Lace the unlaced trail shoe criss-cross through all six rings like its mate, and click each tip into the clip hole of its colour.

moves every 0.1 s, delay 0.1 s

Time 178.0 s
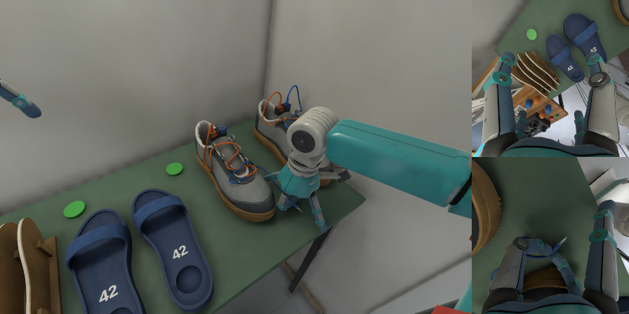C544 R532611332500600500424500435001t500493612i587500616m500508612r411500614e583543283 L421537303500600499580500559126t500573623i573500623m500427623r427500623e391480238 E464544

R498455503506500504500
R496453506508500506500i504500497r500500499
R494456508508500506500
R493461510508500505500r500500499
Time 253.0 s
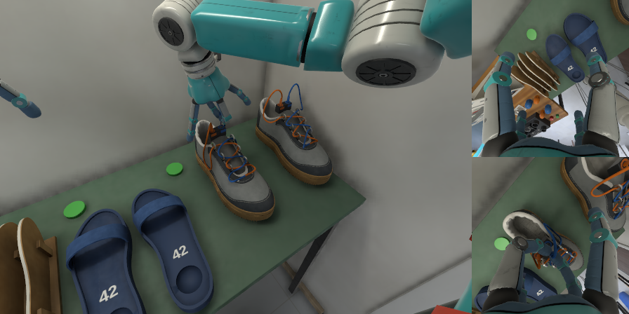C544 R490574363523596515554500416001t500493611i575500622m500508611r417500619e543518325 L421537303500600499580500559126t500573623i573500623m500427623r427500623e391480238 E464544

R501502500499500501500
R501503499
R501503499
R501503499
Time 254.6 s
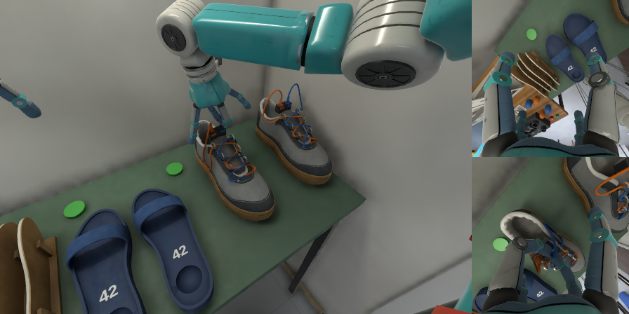C544 R490577364522596514554500416001t500493611i575500622m500508611r419500620e543519324 L421537303500600499580500559126t500573623i573500623m500427623r427500623e391480238 E464544

R501506500
R501506500m500475476
R501508500
R501509500
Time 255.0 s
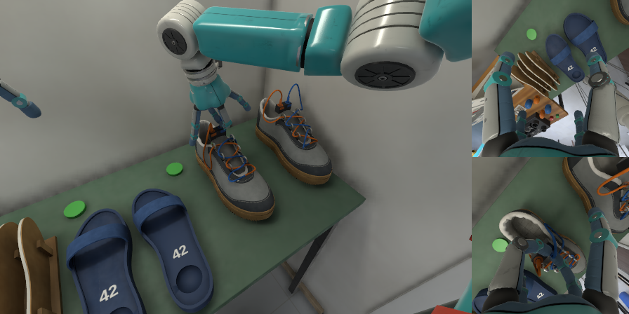C544 R490578364522596514554500416001t500493611i575500622m500508611r420500620e542519324 L421537303500600500580500559126t500573623i573500623m500427623r427500623e391480238 E464544

R502509500
R502509499
hold
Rt500516485m500474474
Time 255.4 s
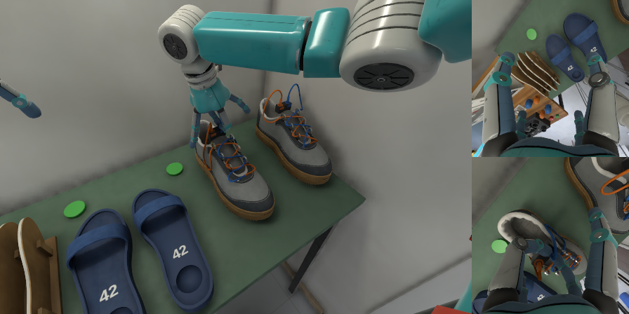C544 R490580364522596514554500416002t500494610i575500622m500508611r420500620e542519324 L421537303500600500580500559126t500573623i573500623m500427623r427500623e391480238 E464544

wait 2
R502505499
R502502499
R502500499
R502498499
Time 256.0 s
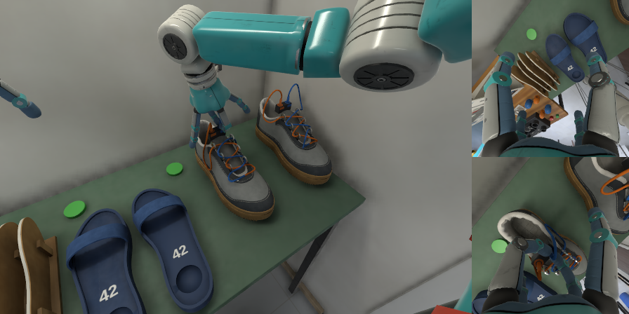C544 R490580364522596514554500416001t500493610i575500622m500508611r420500620e542519324 L421537303500600499580500559126t500573623i573500623m500427623r427500623e391480238 E464544

hold
R501498499
R501498499
hold
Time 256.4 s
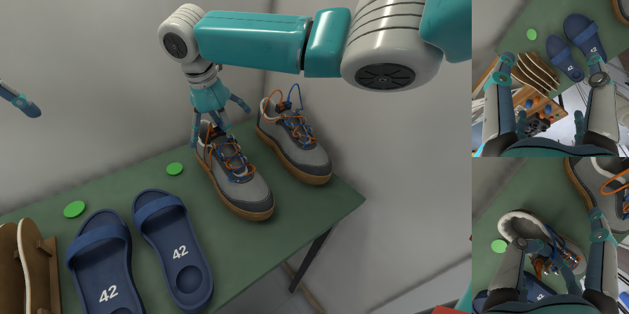C544 R490579364522596514554500416001t500493611i575500622m500508612r420500620e542519324 L421537303500600499580500559126t500573623i573500623m500427623r427500623e391480238 E464544

hold
Rt500516485m500476475
Rt500508493m500486489r498500499
Rt500499500m500499500r499500500
Rt500498500m500501500
Rt500497500m500503500
Rt500496500m500504500
Rt500494500i507500496m500507499r495500497
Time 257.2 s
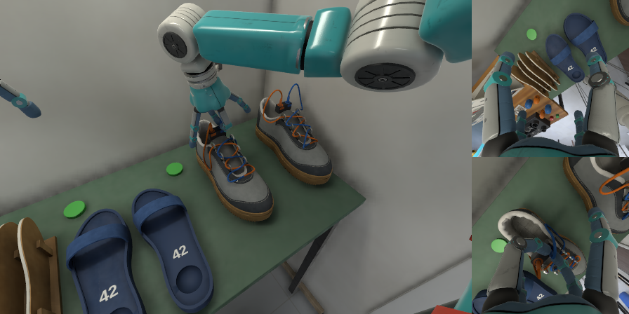C544 R490579364522596514554500416005t500491611i575500622m500509612r419500620e542519324 L421537303500600499580500559126t500573623i573500623m500427623r427500623e391480238 E464544

Ri512500493m500505499r491500494
Ri516500490r493500495
Ri513500491m500501500r491500493
Rt500499500i509500494m500501500r492500494
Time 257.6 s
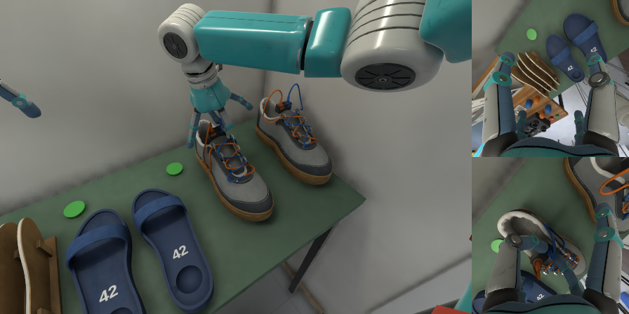C544 R490579364522596514554500416016t500485611i586500616m500515611r413500616e542519324 L421537303500600499580500559126t500573623i573500623m500427623r427500623e391480238 E464544

R500492499t500491500i506500495m500509500r493500494
R501482498t500488500m500512500
R502474497503500502500m500510500r498500498
R503471496508500505500r497500497
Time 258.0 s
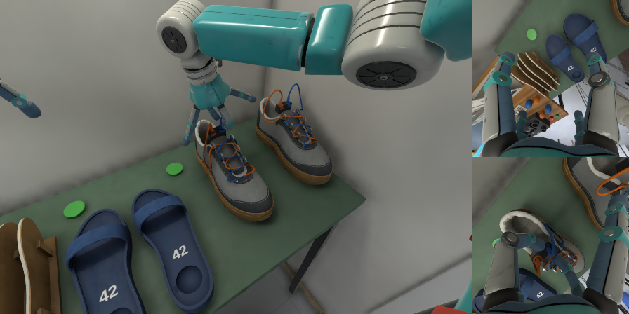C544 R490576363522596514554500416029t500478611i595500610m500521611r406500611e543519324 L421537303500600499580500559126t500573623i573500623m500427623r427500623e391480238 E464544

R505471494512500508500r498500498e525508498
R506472493513500509500e527509495
R506473491514500510500
R506474490515500510500r498500498
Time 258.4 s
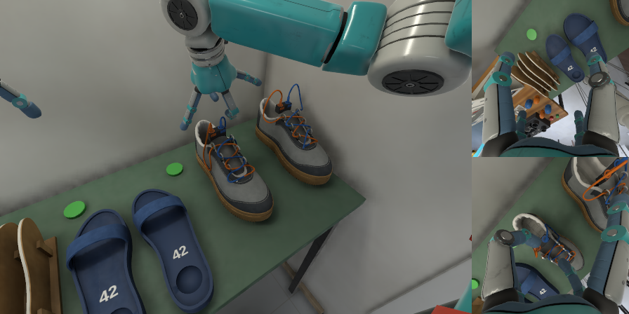C544 R491564362512595529553518417040t500473611i596500609m500526611r407500612e553522324 L421537303500600499580500559126t500573623i573500623m500427623r427500623e391480238 E464544

R507475489514500509500
R508477489513500509500r498500498
R506484492509500507500r496500496
R503492496504500503500
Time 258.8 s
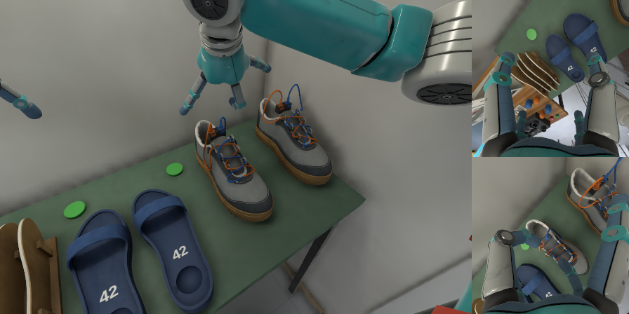C544 R494554358499588548549543424040t500473611i596500609m500527611r408500613e564524322 L421537303500600499580500559126t500573623i573500623m500427623r427500623e391480238 E464544

hold
hold
hold
hold
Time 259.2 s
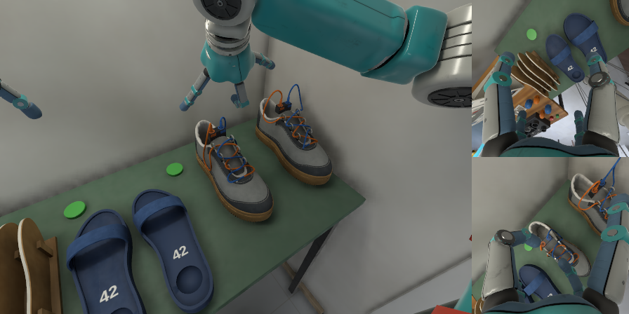C544 R494552357496586551547547425040t500473611i596500609m500527611r408500612e566524322 L421537303500600499580500559126t500573623i573500623m500427623r427500623e391480237 E464544

hold
hold
hold
hold
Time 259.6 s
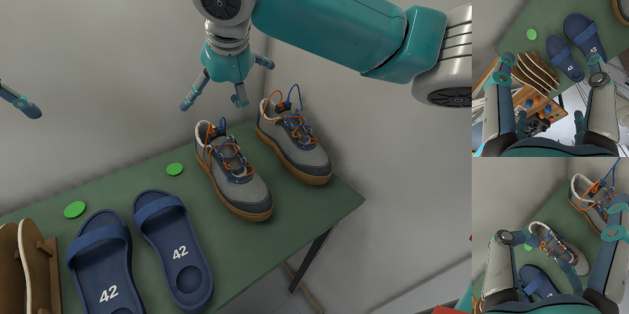C544 R494552357497586551547547425040t500473611i596500609m500527611r408500612e566524322 L421537303500600499580500559126t500573623i573500623m500427623r427500623e391480238 E464544

hold
hold
hold
hold
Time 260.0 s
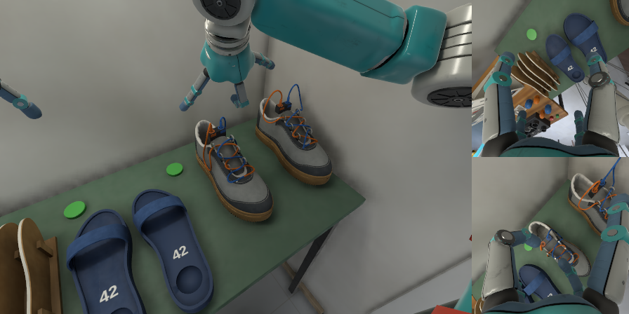C544 R494552357497586551547547425040t500473611i596500609m500527611r408500612e566524322 L421537303500600499580500559126t500573623i573500623m500427623r427500623e391480238 E464544

done
